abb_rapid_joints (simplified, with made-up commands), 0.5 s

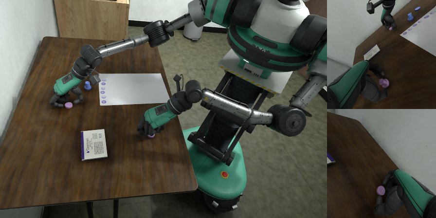R joints 33 44 -11 73 30 -60 24, 594 -496 1, -1 0 -100, 90 -43 -1, 22, tips 17 21 107, 17 73 108, 6 43 74, -10 40 66, -22 39 59. L joints 50 -2 -60 81 22 -69 21, 494 -172 29, -1 0 -100, -75 67 1, 38, tips 15 -20 124, 24 -73 125, 6 -73 125, -10 -40 66, -21 -39 60. Torso joints 215. Camera 965 86 655, -65 -32 -69, -57 81 16
T_ROB_R: MoveAbsJ [33.0,43.6,-10.7,72.6,30.0,-60.2,24.1], v10, fine, tool0;
T_ROB_R: g_MoveTo 22.1;
T_ROB_R: Set_thumb [16.9,20.8,106.7];
T_ROB_R: Set_index [16.5,72.5,107.7];
T_ROB_R: Set_middle [6.4,43.3,74.3];
T_ROB_R: Set_ring [-9.8,40.3,66.0];
T_ROB_R: Set_little [-21.6,39.5,59.4];
T_ROB_L: MoveAbsJ [50.4,-1.8,-59.7,81.2,22.4,-69.0,21.0], v10, fine, tool0;
T_ROB_L: g_MoveTo 38.2;
T_ROB_L: Set_thumb [15.0,-19.9,124.2];
T_ROB_L: Set_index [23.9,-73.4,125.4];
T_ROB_L: Set_middle [5.8,-72.9,125.3];
T_ROB_L: Set_ring [-9.7,-40.1,66.3];
T_ROB_L: Set_little [-21.5,-39.0,59.9];
Set_torso [215.2];

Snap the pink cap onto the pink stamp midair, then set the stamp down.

T_ROB_R: MoveAbsJ [32.7,43.4,-10.7,72.3,29.6,-59.6,24.2], v20, fine, tool0;
T_ROB_R: g_MoveTo 18.1;
T_ROB_R: Set_thumb [16.9,23.8,105.7];
T_ROB_R: Set_index [16.7,69.5,107.0];
T_ROB_R: Set_middle [6.3,43.3,73.3];
T_ROB_R: Set_ring [-9.8,40.4,65.4];
T_ROB_R: Set_little [-21.4,39.5,59.5];
T_ROB_L: g_MoveTo 32.5;
T_ROB_L: Set_thumb [15.0,-23.9,124.2];
T_ROB_L: Set_index [23.8,-71.4,125.4];
T_ROB_L: Set_middle [5.8,-70.9,125.3];
T_ROB_L: Set_ring [-9.7,-40.1,65.4];
T_ROB_L: Set_little [-21.5,-39.0,58.9];
